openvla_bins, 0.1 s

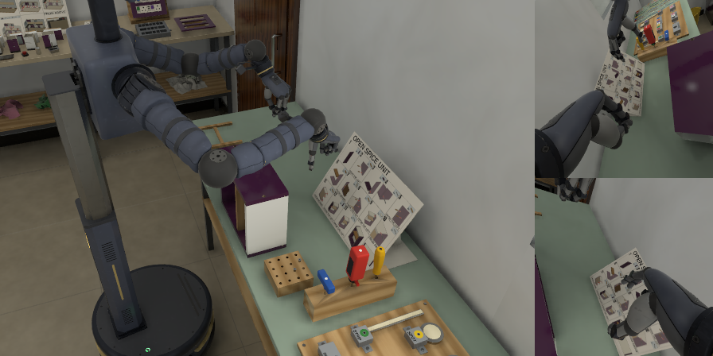R 159 -61 1516, -2 78 63, 51 -53 68, 81, tips 15 -2 123, 24 95 126, 6 95 126, -10 41 64, -22 39 58. L 28 -226 1689, -3 78 62, -80 -39 46, 0, tips 15 -43 118, 22 -46 123, 7 -46 123, -10 -43 56, -22 -42 51. Base. Camera 2086, 1 -78 -63

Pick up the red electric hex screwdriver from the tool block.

130 134 123 126 139 137 217 128 128 128 128 128 128 128 128 128 128 128 128 128 128 128 128 128 128 128 128 128 0 127 135 131 129 125 131 127 125 130 128 127 127 128 127 127 128 128 128
